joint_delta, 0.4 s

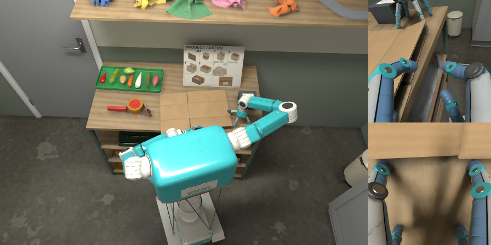R joints 31 93 -56 117 -100 65 -85, 328 -464 12, 1 -2 -100, 52 -85 2, 126, tips 0 -73 123, 73 0 123, 0 72 123, -73 0 123. L joints 39 14 -68 108 -137 39 -58, 278 -165 52, 3 -90 -43, -82 -27 50, 101, tips 0 32 123, 32 0 123, 0 -83 115, -32 0 123. Torso joints 471. Base. Camera -575 224 1642, 51 -16 -84, -30 -95 0

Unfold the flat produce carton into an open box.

R506484499504488512518500t500500500i500500500m500500500r500500501 L500501498495511495499502t500500500i500500500m500497499r500500500 B500500500
